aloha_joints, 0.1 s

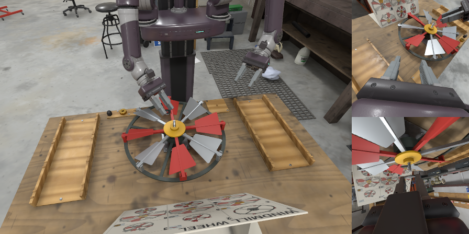R joints 10 25 66 69 118 41 22, 548 -146 163, 64 48 -61, -60 80 0, 28. L joints 25 21 56 87 92 49 20, 472 191 197, 50 -60 -62, -77 -64 0, 52. Torso joints 874. Base. Camera 1092 -181 672, -70 9 -71, 15 99 -2
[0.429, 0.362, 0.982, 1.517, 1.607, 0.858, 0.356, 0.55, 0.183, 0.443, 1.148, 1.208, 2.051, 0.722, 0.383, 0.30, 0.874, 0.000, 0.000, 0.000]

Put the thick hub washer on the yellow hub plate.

[0.430, 0.362, 0.982, 1.518, 1.606, 0.860, 0.355, 0.55, 0.134, 0.541, 1.069, 1.133, 2.003, 0.703, 0.457, 0.00, 0.874, 0.000, 0.000, 0.000]
